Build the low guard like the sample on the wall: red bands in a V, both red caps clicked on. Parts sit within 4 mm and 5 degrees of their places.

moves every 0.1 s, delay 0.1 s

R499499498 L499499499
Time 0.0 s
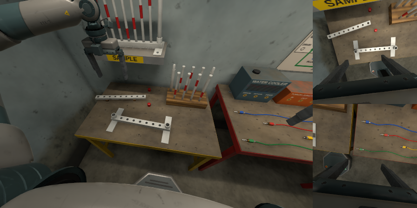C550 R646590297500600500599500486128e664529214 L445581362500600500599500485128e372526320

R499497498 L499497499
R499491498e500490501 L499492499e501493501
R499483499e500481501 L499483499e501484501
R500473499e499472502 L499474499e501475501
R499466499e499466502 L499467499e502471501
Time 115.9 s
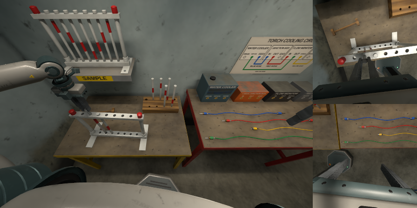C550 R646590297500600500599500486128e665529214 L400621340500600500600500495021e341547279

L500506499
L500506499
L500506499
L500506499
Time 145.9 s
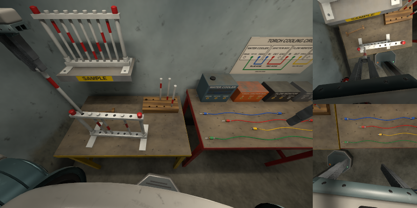C550 R646590297500600500599500486128e665529214 L387557340500600500600500495021e344526277

L499506499
L500506499
L500506498
L500506498
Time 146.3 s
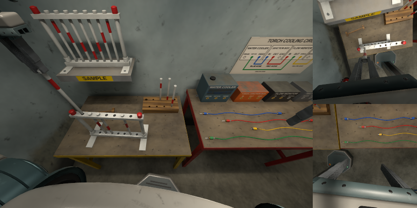C550 R646590297500600500599500486128e665529214 L387559340500600500600500495021e343528277

L500506498
L500505499
hold
hold
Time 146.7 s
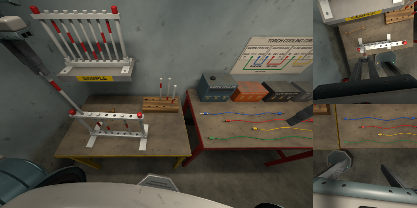C550 R646590297500600500599500486128e665529214 L387561340500600500600500495021e343529277

hold
hold
L500505498
L500513498
L500528499
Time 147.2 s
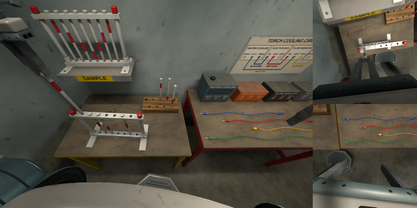C550 R646590297500600500599500486128e665529214 L387562340500600500600500495021e343529277

L500542499
L500556500
L500565500
L500571499
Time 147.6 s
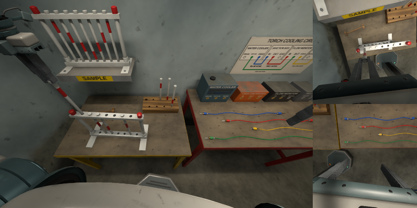C550 R646590297500600500599500486128e665529214 L387573340500600500600500495021e341535275

L501573499
L501574499
L500573498
L500569498
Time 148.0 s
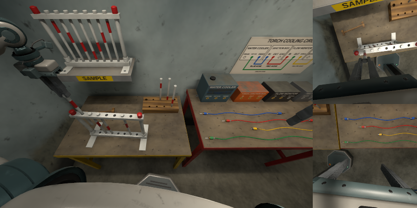C550 R646590297500600500599500486128e665529214 L387596341500600499600500495021e339544273

L500562498
L500548498
L500533498
L500518498
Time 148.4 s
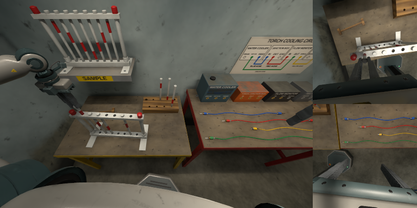C550 R646590297500600500599500486128e665529214 L387617341500600500600500495021e339549271

hold
hold
hold
hold
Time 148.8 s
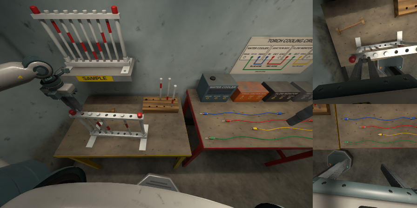C550 R646590297500600500599500486128e665529214 L387621341500600500600500495021e338549271

L500500499
L500502499499500501500
L500504499
L500505499
L500506499
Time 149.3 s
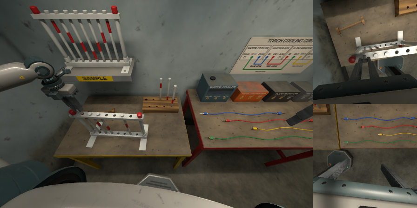C550 R646590297500600500599500486128e665529214 L387622341500600499600500495021e339549272

L500506499
L500507499
L500507499
L500507499
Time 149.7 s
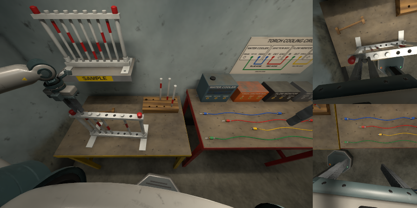C550 R646590297500600500599500486128e665529214 L387625341499600499600500495021e339549272

L500506499
L500505499
hold
hold
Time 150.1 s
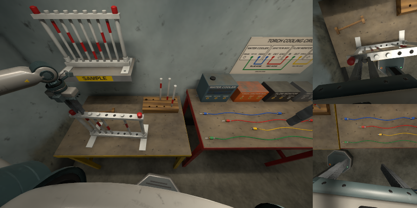C550 R646590297500600500599500486128e665529214 L387627341499600499600500495021e339549272

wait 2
L500503498
L500507498
L500511498
L500512499
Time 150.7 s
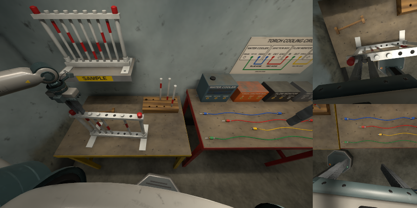C550 R646590297500600500599500486128e665529214 L387628341499600499600501495021e339550272

L500509499
hold
hold
hold
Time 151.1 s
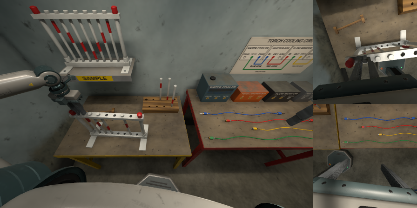C550 R646590297500600500599500486128e665529214 L387632341499600499600500495021e339550273

L500500498500500500516
hold
hold
hold
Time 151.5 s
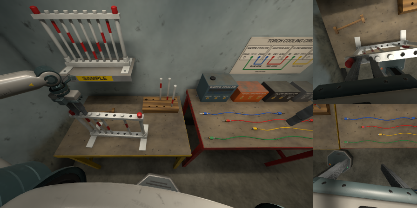C550 R646590297500600500599500486128e665529214 L387632341499600499600501495037e339550273

hold
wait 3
L499493499
L500487500
L503480502
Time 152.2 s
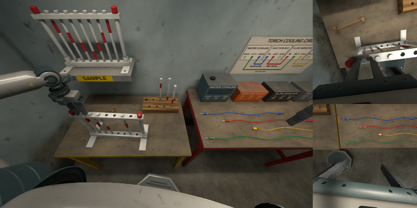C550 R646590297500600500599500486128e665529214 L387632341499600499600501495037e339550273

L509477505
L522476513
L536477521e515482540
L549478530500499500500
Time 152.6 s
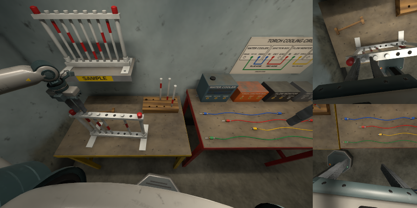C550 R646590297500600500599500486128e665529214 L390625342500600499600500495037e340548275

L558480535500499500503
L563482538
L565485539500499499500
L566488539e546475564
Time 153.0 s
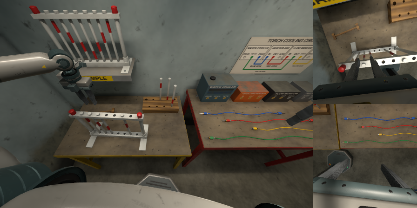C550 R646590297500600500599500486128e665529214 L406619352499600499600501496040e348540292

L566492539501499499500e549478561
L567495539e553481559
L567498538e555485555
L568499538502500499500
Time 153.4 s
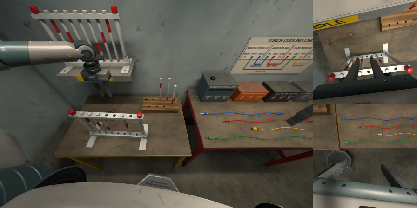C550 R646590297500600500599500486128e665529214 L426616365499600499600501497040e362533312

L568498539503500499503
L568497539504500499500
L567497539504500499500
L566496540505500499500e563497537
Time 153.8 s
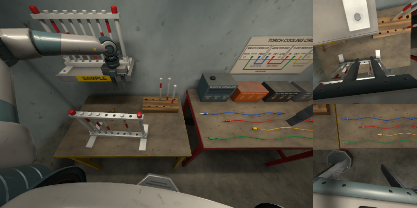C550 R646590297500600500599500486128e664529214 L447616377499600501600501497043e380530327

L565494542505500499500e566497534
L564493544505500500500
L562493546506500500500
L560495548507501499500
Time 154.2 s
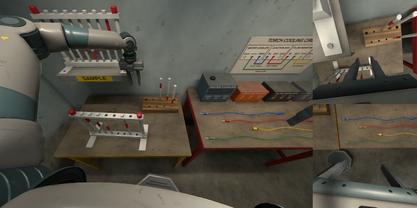C550 R646590297500600500599500486128e664529214 L468614390500600505600500497043e400529338

L559496550508501499500
L557500551509501499500
L557504552510501499500
L556508552510501499500
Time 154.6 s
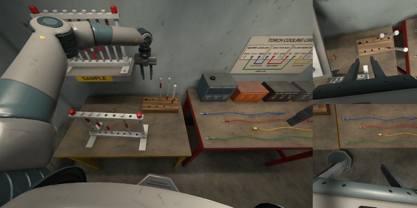C550 R646590297500600500599500486128e664529214 L487613406500599511600500496043e421531345

L554511550510502499500
L545513542509501500500
L535515533508501500500
L521515521
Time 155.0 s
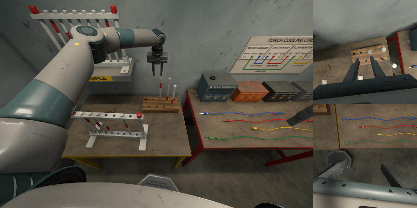C550 R646590297500600500599500486128e664529213 L505617421501598519600500495043e443538348

L509515511
hold
L498505501
hold
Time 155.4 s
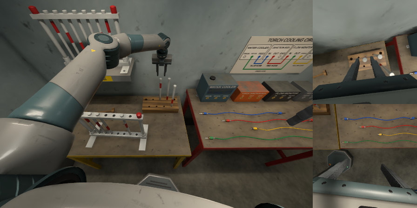C550 R646590297500600500599500485128e664529213 L510622426501597524600500494043e451543348

hold
hold
hold
hold
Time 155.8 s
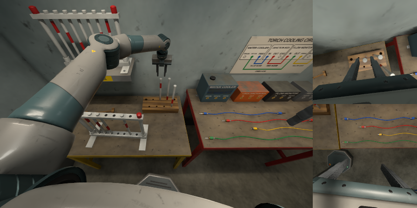C550 R646590297500600500599500486128e664529213 L510622427501597524600500494043e451543349

L497499499
L497499499
L497499499
hold
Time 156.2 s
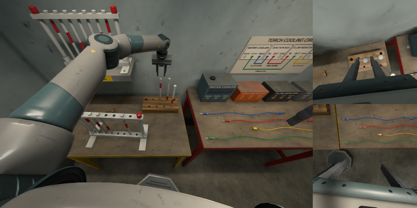C550 R646590297500600500599500486128e664529213 L510622427501597524600500494043e451543349

hold
L498503498
L498507498501500500496
L498514498
L499519498501500500496
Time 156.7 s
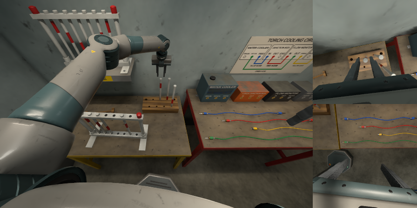C550 R646590297500600500599500486128e664529213 L510624427501597525600500494039e451544349

L499519498
L499516498
hold
L499505498
